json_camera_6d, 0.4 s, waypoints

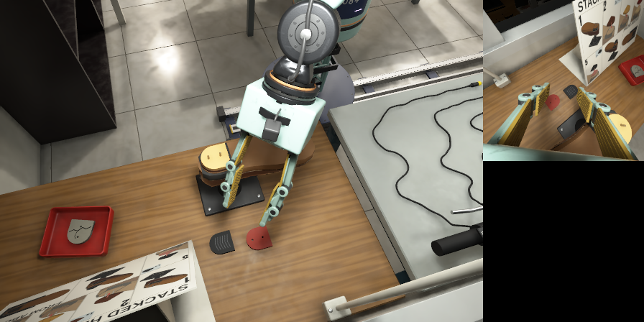R 15 86 647, -25 82 52, -87 -42 24, 70. Camera 1555, 1 -48 -88
{"arm": {"position": [0.015, 0.086, 0.647], "rotation": [-0.414, 0.393, -0.821, -0.874, -0.423, 0.238], "gripper": 0.070}}

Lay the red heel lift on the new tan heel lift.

{"arm": {"position": [0.036, 0.137, 0.683], "rotation": [-0.673, 0.141, -0.726, -0.572, -0.722, 0.390], "gripper": 0.070}}
